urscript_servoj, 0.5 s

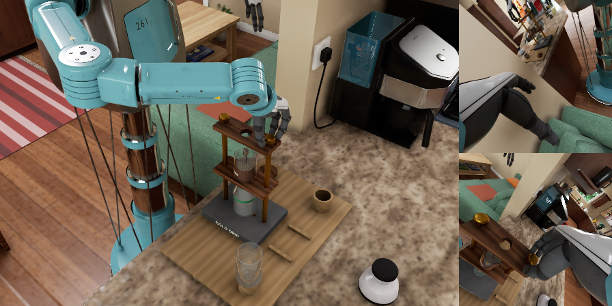R joints 85 42 -88 72 115 -62 -52, 532 -202 331, 0 -1 -100, 27 96 -1, 30, tips 16 25 124, 21 69 125, 4 70 125. L joints 74 116 -107 105 134 -48 -90, 200 509 244, 0 0 -100, -64 77 0, 96, tips 15 12 123, 21 -106 124, 4 -106 125. Torso joints 579. Base. Camera 772 -912 938, -32 68 -66, 91 42 -1
servoj([1.4812, 0.7301, -1.5394, 1.2591, 2.0031, -1.0827, -0.9075]) # right
rq_move(176) # right
set_thumb([0.016, 0.025, 0.124]) # right
set_index([0.021, 0.069, 0.125]) # right
set_middle([0.004, 0.070, 0.125]) # right
servoj([1.2932, 2.0160, -1.8619, 1.8305, 2.3396, -0.8381, -1.5645]) # left
rq_move(0) # left
set_thumb([0.015, 0.012, 0.123]) # left
set_index([0.021, -0.106, 0.124]) # left
set_middle([0.004, -0.106, 0.125]) # left
set_torso([0.579])
set_base([0.000, 0.000, 0.0000])

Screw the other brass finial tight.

servoj([1.4708, 0.4194, -1.4533, 0.6818, 2.0892, -1.6167, -1.6828]) # right
servoj([1.2922, 2.0188, -1.8608, 1.8360, 2.3375, -0.8357, -1.5624]) # left
set_base([0.000, 0.000, 0.0002])
